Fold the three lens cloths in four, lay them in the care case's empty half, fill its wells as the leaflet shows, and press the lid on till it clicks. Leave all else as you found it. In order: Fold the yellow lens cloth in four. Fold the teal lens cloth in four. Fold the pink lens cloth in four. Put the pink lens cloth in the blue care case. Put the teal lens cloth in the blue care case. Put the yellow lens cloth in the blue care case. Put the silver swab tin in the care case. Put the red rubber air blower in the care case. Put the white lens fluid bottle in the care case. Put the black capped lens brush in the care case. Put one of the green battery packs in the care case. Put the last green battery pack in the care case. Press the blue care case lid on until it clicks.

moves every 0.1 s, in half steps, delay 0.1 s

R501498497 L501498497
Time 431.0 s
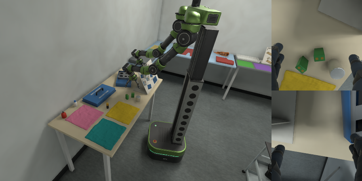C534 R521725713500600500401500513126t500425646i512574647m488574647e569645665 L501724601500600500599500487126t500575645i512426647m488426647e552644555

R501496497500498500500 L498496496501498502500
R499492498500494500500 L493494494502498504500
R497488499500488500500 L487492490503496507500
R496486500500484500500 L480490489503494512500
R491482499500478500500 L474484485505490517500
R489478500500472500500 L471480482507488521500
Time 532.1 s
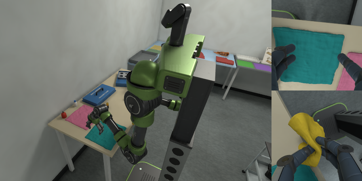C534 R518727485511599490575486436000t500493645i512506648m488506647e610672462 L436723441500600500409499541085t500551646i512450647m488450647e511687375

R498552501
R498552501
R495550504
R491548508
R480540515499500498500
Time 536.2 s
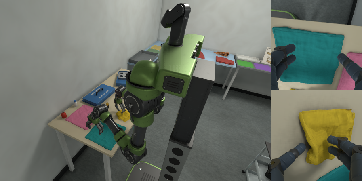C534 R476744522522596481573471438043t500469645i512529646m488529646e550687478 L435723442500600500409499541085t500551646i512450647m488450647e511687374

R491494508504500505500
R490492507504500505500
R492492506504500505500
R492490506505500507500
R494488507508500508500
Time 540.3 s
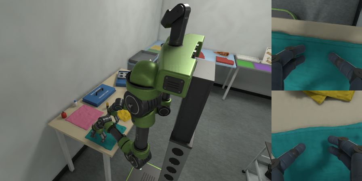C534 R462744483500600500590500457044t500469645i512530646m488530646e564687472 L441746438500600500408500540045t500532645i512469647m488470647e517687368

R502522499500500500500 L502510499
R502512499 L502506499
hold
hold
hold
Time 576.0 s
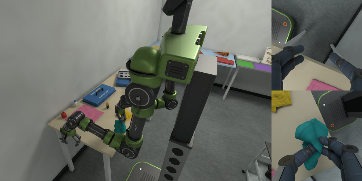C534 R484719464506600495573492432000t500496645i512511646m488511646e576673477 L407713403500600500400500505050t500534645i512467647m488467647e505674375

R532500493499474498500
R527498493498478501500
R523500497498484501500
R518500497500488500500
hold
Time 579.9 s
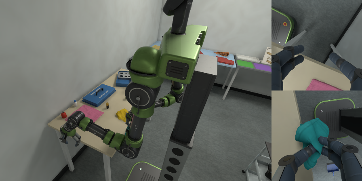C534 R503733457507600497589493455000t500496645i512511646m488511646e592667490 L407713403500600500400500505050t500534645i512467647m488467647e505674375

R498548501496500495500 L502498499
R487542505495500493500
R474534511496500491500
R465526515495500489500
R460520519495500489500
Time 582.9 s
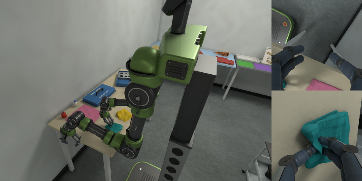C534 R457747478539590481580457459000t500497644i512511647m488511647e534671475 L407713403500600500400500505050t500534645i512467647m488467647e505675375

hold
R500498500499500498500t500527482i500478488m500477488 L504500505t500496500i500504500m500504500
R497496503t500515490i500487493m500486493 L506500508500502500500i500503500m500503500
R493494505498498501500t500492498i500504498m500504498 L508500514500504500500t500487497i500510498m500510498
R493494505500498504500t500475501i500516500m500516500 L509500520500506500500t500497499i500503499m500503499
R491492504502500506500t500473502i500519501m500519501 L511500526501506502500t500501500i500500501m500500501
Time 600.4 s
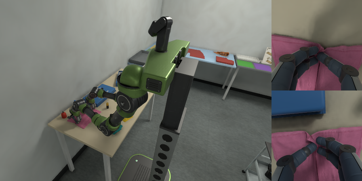C534 R404747528500600500590500457000t500492646i512507646m488507646e505691503 L384747484500600500408500540000t500509645i512495646m488497647e468691422

R511446495 L509446496
R515440494 L512440493
R518438492 L518438490
R524438490 L525440487
R531442487 L530442485
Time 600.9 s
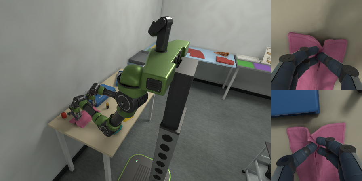C534 R406735526500600500590500457000t500492646i512507646m488507646e507692502 L386735483500600500408500539000t500509645i512495646m488497647e470692421

R538446482 L538446482499500498500
R543450479499500498500 L542448480
R547456478498500496500 L547456478498500496500
R552460478498500494500 L551462476498500494500
R555466476497500493500 L554468475497500493500
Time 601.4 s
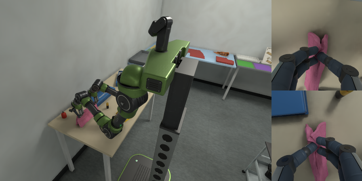C534 R416723522501600500590499457000t500492646i512507646m488507646e512695501 L396723478501600499408501539000t500509645i512495646m488497647e474695418

R557472476497500493500 L556472474497500493500
R558478473497500493500 L559476475497500493500
R560484472497500493500 L560482472497500493500
R560490472497500493500 L562490472495500493500
R562494472497500493500 L562496472495500493500
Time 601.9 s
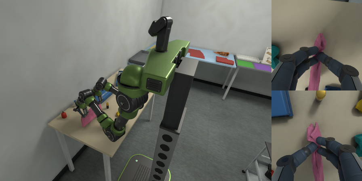C534 R429719516506600497590493457000t500492646i512507646m488507646e519697499 L408719472506600497408507539000t500509645i512495646m488497647e480697415

R562498472497502493500 L562500472497500493500
R562502472 L562500472498500494500
R560504472498500494500 L558502473498500494500
R556506474498500494500 L554504475498500494500
R547506478498500494500 L547506478498500494500
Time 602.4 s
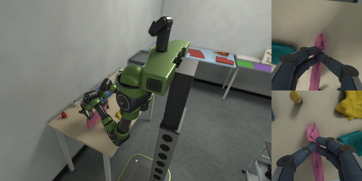C534 R441719511510599496589489457000t500492646i512507646m488507646e529700497 L420719467510599495409511539000t500509645i512495646m488497647e488700409

R540506483498500494500 L542508480
R531504487 L530506485498500496500
R524504490 L523504488
R515502494
R507502497 L507500497
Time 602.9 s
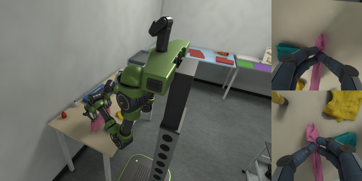C534 R448720507512599494589486457000t500492646i512507646m488507646e534701496 L428720464513599494409514539000t500509645i512495646m488497647e492701405

L504500498
hold
hold
hold
hold
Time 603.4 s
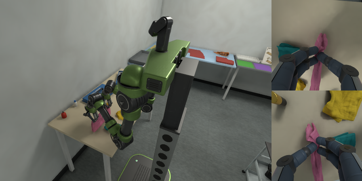C534 R448721507513599494589486457000t500492646i512507646m488507646e534701496 L428721464513599494409514539000t500509645i512495646m488497647e492701405

hold
hold
hold
hold
hold
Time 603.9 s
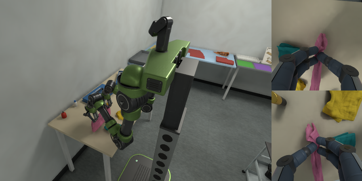C534 R448721507513599494589486457000t500492646i512507646m488507646e534701496 L428721463513599494409514539000t500509645i512495646m488497647e492701405

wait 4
R498502501 L498502501
R494504502 L494506502
R489510505 L489510505500502500500
R483512507 L483514507
R479516511 L478516509
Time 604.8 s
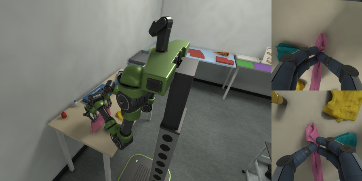C534 R447722508513599494589486457000t500492646i512507646m488507646e533701496 L427722464513599494409514540000t500509645i512495646m488497647e491701406

R473516514 L472516512
R468516516499500498500 L467516514
R462514518 L461514516499500498500
R460512519498500496500 L460512517
R458508520 L458508518498500496500
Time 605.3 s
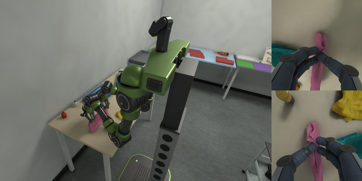C534 R440725511514599494589485457000t500492646i512507646m488507646e526700497 L420726467514599494410515540000t500509645i512495646m488497647e486700410

R458508520497500497500 L458508518498500496500
R460508519497500497500 L458508520498500496500
R460508519498500496500 L460508519498500496500
R460508519498500496500 L460508519498500496500
R458508520498500496500 L460508517498500496500
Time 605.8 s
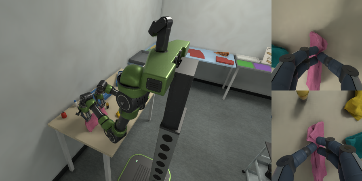C534 R430728516518598492588481457000t500492645i512507646m488507647e517697500 L409728472518598492410519540000t500509645i512495646m488497647e478696416

R458510520498500496500 L458510518498500496500
R458512520498500496500 L458512518498500496500
R462514518498500494500 L460514519498500494500
R461516516498500494500 L462516518498500494500
R461518516498500494500 L463518516498500494500
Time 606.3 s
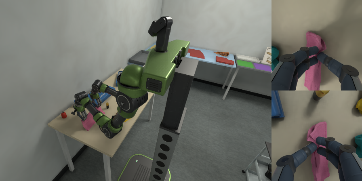C534 R420731520522597490587476458000t500493645i512507646m488507647e507692503 L400731476522597490411524539000t500509645i512495646m488497647e469692422

R464520518498500496500 L463520516498500496500
R464522518498500496500t500530481 L463522516498500496500
R466524517498500496500 L464524518498500496500
R466524517498500496500 L465524515498500496500
R466524517498500496500 L465524515498500496500
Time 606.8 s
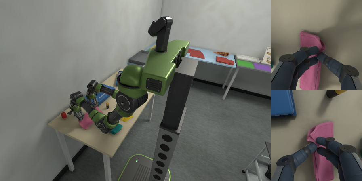C534 R413736523525596488587472458000t500493645i512507646m488507647e497687505 L393736480525596489412528539000t500509645i512495646m488497647e461686427

R466524517 L467524514
R468526516 L467526514499500498500
R467526514 L467526514
R469524513 L467524514
R471522513 L471522514
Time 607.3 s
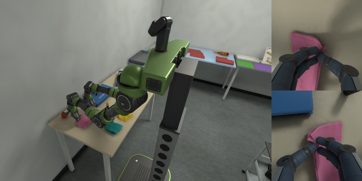C534 R405742527527596488586470459000t500493645i512507646m488507647e489680508 L385742483527595488413530539000t500509645i512495646m488497647e454679431

R475520513 L475520513
R479516511 L480516509
R484512509 L483512507
R489508505500500500500 L489508505
hold
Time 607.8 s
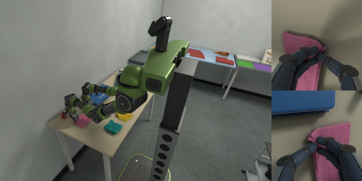C534 R399746529527596488586471459000t500493645i512507646m488507647e483674510 L379746486527595488413530539000t500509645i512495646m488497647e448673435

hold
hold
hold
hold
R501498502t500529481i500478488m500477487 L500498500t500473483i500521488m500523487
R499496503499500503500t500517489i500489494m500489493 L498496501501500502500t500484491i500510494m500511493
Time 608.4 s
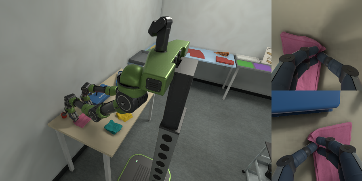C534 R399747530527596488586470459000t500493645i512507646m488507647e483673510 L379747486527596488413530539000t500509645i512495646m488497647e448673435

R495494504500500504500t500491498i500511499m500511499 L494494502502500504500t500508499i500487500m500486499
R493494505502500506500t500473500i500524500m500527500 L492492501502498506500t500526501i500473501m500472500
R492490506503500507500t500469501i500529501m500528501 L490490502503498507500t500530502i500470501m500472501
R489488505503500507500t500478501i500521501m500521501 L489488505503498507500t500521501m500477500
R487484505504500509500t500492500i500510500m500509500 L489484505504500509500t500508500i500491500m500489500
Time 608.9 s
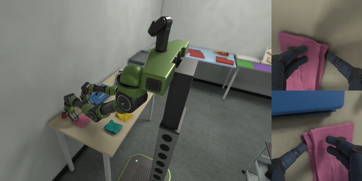C534 R396745531523597489587475458051t500465645i512533646m488533647e483674510 L376745487524597490411526538050t500535646i512467647m488469647e448673435

R489480505504500509500i500503500m500503500 L489480505504500509500
R493478503504500509500 L493478503504500509500
R496476502504500509500 L494476502504500509500
R498474501504500509500 L500474500504500509500
R500472500506500508500 L502472499504500509500
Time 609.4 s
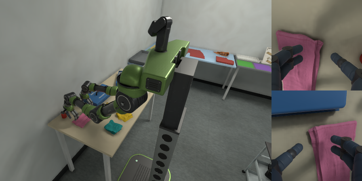C534 R394741532516598491589482458055t500463645i512535646m488536647e485676509 L374741488517598493410518539055t500537646i512464647m488465647e450676434

R504472498506500508500 L504472498504500509500
R506474498504500509500 L504474498504500509500
R506474498504500509500 L506474498504500509500
R506476498504500509500 L506476498504500509500
R506478498503500507500 L506478498503500507500
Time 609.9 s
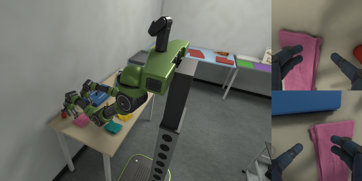C534 R394735532509600495590490457055t500463645i512535646m488536647e490680508 L374735488509600496409510539055t500537646i512464647m488465647e454680431

R506482498502500506500 L506482498502500506500
R504486498502500504500 L504486498502500504500
R504488498502500504500 L503488497502500504500
R505488496502504504500 L506486493
R507486495503506501500 L507482486502498504500
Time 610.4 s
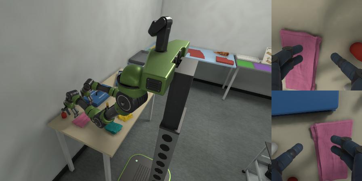C534 R395733532506600496590493456055t500463645i512535646m488536647e492682507 L375732488506600497408507540055t500537646i512464647m488465647e457682430

R509478492503512503500 L510472478502496504500
R511470489502516504500 L512462471502492504500
R511462485502520506500 L517452462502490506500
R514456481504524505500 L519446453502488506500
R516456480504528505500 L521442443501486506500
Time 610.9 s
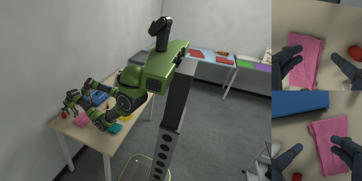C534 R397726529502600498584497445055t500463645i512535646m488536647e494684505 L377724481503600499406503534055t500537646i512464647m488465647e461687425

R515460478504530505500 L522440434501484506500
R512470477503532503500 L521448426500482504500
R511480476501534502500 L520456420501480502500
R511490474500534500500 L519466416500480500500
R509494475500534500500 L517470412500480500500
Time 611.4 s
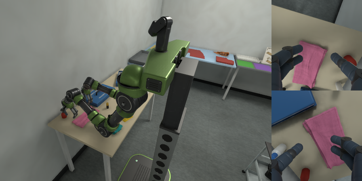C534 R399720524500600499568500427055t500463645i512535646m488536647e495685501 L381714465500600500402500521055t500537646i512464647m488465647e466692418

R508498473500532500500 L514472411500480500500
R506498473500532500500 L514474409500480500500
R506498473502532499500 L513478408499480498500
R505498472502532499500 L511480408497480499500
R505498472500534500500 L511482408497480499500
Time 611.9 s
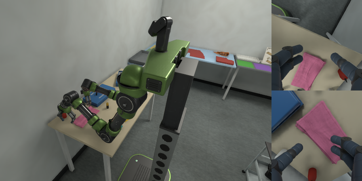C534 R400720518500600500546500411055t500463645i512535646m488536647e493684498 L384708443500600500400500504055t500537646i512464647m488465647e470695411

R505498472500534500500 L511484408498480501500
R504498474500534500500 L511486408500478500500
R504498474500532500500 L513488408500478500500
R502498475500532500500 L515490407500480500500
R502500475499532498500 L517492408497480499500
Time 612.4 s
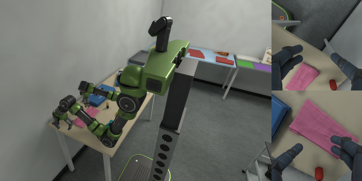C534 R401720512499600500522500402055t500463645i512535646m488536647e490682495 L387706423500600501401500489055t500537646i512464647m488465647e473697404

R503500477499534498500 L520494409498480501500
R501498478500534500500 L523496410498478501500
R502498480500532500500 L524498409500478500500
R503500481500532500500 L525498411499478498500
R502504484500532500500 L528498412499480498500
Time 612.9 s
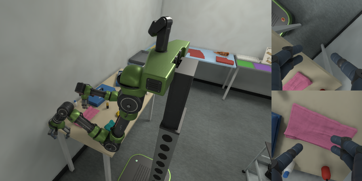C534 R401720508500600500499500400055t500463645i512535646m488536647e486679493 L391705405500600501403500474055t500537646i512464647m488465647e478699398

R502510484500534500500 L530498411498480501500
R501514487500534500500 L532498412498478501500
R501518487500532500500 L532498412498478501500
R502520488500530500500 L532498417500480500500
R502520488500528500500 L532500423500482500500
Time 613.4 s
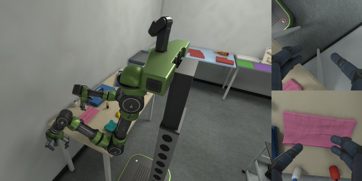C534 R400724504500600500475500403055t500463645i512535646m488536647e482675491 L397705385500600500409500459055t500537646i512464647m488465647e483700394

R502518490500526500500 L528498434500484500500
R502516495500522500500 L524498444497486499500
R503512497498518501500 L521498456497488499500
R501508497498512501500 L515498470
L510498483500496500500
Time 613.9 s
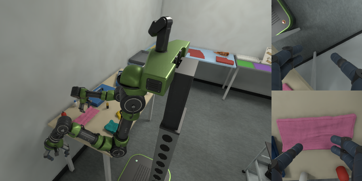C534 R400727503500600500460500409055t500463645i512535646m488536647e480672491 L401705373500600500413500450055t500537646i512464647m488465647e486701392

hold
R503498501500502500500 L504498498
hold
hold
hold
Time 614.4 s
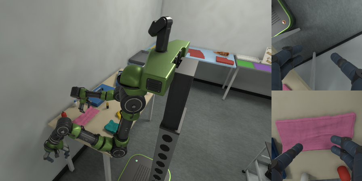C534 R400728503500600500458500409055t500463645i512535646m488536647e479672491 L402705372500600500414500450055t500537646i512464647m488465647e486701392

hold
L503498503
R505498502
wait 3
R503508501
R503518501
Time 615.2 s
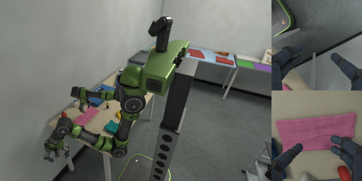C534 R400728503500600500458500409055t500463645i512535646m488536647e480672491 L402705372500600500414500450055t500537646i512464647m488465647e486701392

R501532502
R501544502
R502552504
R502556504
R502556504
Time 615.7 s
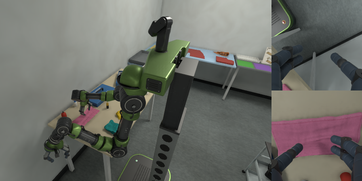C534 R400739503500600500458500409055t500463645i512535646m488536647e478671491 L402705372500600500414500450055t500537646i512464647m488465647e486701392

R501554502
R501544502
R503532501
R503516501
hold
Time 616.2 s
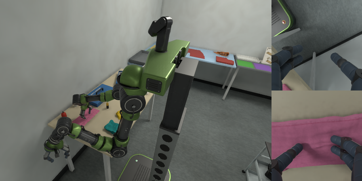C534 R400747503500600500458500409055t500463645i512535646m488536647e476668491 L402705372500600500414500450055t500537646i512464647m488465647e486701392

hold
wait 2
R503500501
R503504501
R503506501
R503506501
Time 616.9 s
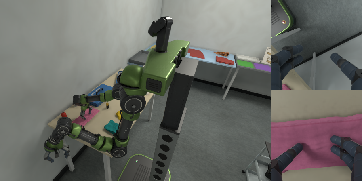C534 R399748503500600500458500409055t500463645i512535646m488536647e475667491 L402705372500600500414500450055t500537646i512464647m488465647e486701392

R503504501
R504504500
R504504500
hold
L503498501
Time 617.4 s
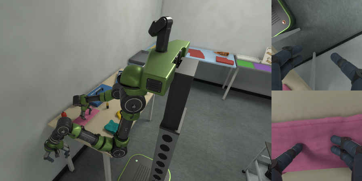C534 R399749503500600500458499409055t500463646i512535647m488535646e475666491 L402705372500600500414500450055t500537646i512464647m488465647e486701392

Ri500500501
hold
Rt500500501
Ri500501501
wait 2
Rt500505500i500495500m500495500
hold
Rt500505499i500495499m500495500
R505504502t500506500i500495500m500495500
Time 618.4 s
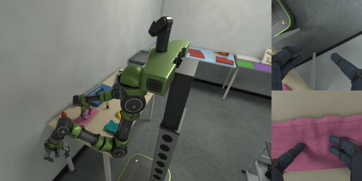C534 R399749503500600500458500409048t500467646i512531647m488532646e474666491 L402705372500600500414500450055t500537646i512464647m488465647e486701392

Ri500495500m500495500
Rt500505500m500495500
Rt500505500i500495500m500495500
Rt500505500i500495500m500495500
Rt500505500i500495500m500495500
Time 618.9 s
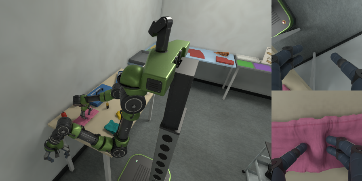C534 R399749503500600500458500409035t500474646i512525646m488525646e474666491 L402705372500600500414500450055t500537646i512464647m488465647e486701392

Rt500505500i500496500m500495500
Rt500505500i500496500m500495500
Rt500505500i500496500m500496500
Rt500505500i500496500m500496500
Rt500505500i500496500m500496500
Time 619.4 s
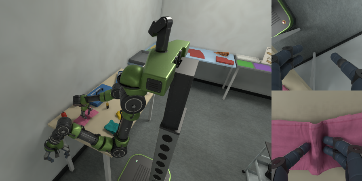C534 R399749503500600500458500409020t500481645i512518646m488519646e474666491 L402705372500600500414500450055t500537646i512464647m488465647e486701392

R506506499t500505500i500496500m500496500
Rt500505500i500496500m500496500
R504504500t500504500i500496500m500496500
Rt500504500m500496500
Rt500504501i500497501m500496501
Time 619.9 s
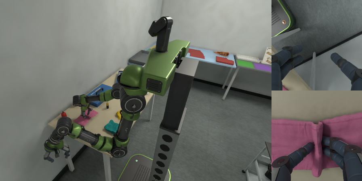C534 R399749503499600500458500409009t500488645i512513646m488513646e474666491 L402705372500600500414500450055t500537646i512464647m488465647e486701392

Rt500504501i500497501m500496501
R507504501t500504500i500496500m500495500
Rt500506500i500495500m500494500
Rt500501499i500494499m500493499
Rm500493499
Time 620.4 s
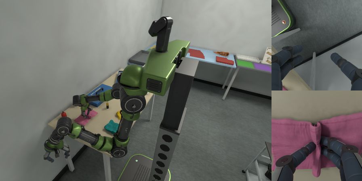C534 R399748503499600500458500409003t500490646i512510647m488509648e474666491 L402705372500600500414500450055t500537646i512464647m488465647e486701392

Ri500493499m500497499
R507504501
Rt500502499i500496499
Rt500512495i500491496m500490496
R507506501t500523488i500483491m500481491
Rt500530481i500477487m500475486
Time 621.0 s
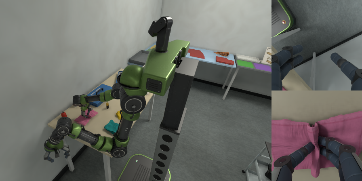C534 R399749503499600500458500409001t500489646i512507647m488507647e474666491 L402705372500600500414500450055t500537646i512464647m488465647e486701392

Rm500476487
hold
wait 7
R505506502
hold
R505504502
